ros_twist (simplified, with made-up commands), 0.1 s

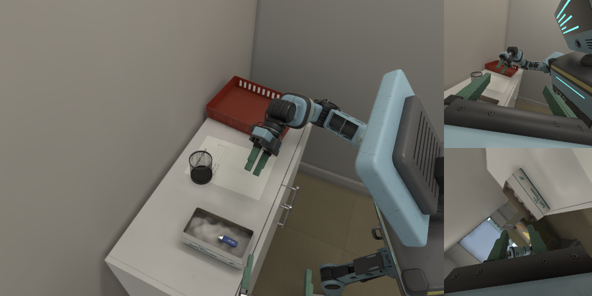R 490 -212 206, 42 75 -51, -58 -20 -79, 40. L 460 134 325, -20 -98 -6, -98 21 -5, 110. Camera 581 369 978, 1 -65 -76, -100 -3 1

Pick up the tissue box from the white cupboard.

right_twist: {linear: {x: 0.034, y: 0.148, z: -0.056}, angular: {x: -0.67, y: -0.29, z: 0.09}}
right_gripper: {position: 0.034}
left_twist: {linear: {x: 0.003, y: 0.022, z: 0.003}, angular: {x: 0.00, y: 0.00, z: 0.00}}
left_gripper: {position: 0.110}
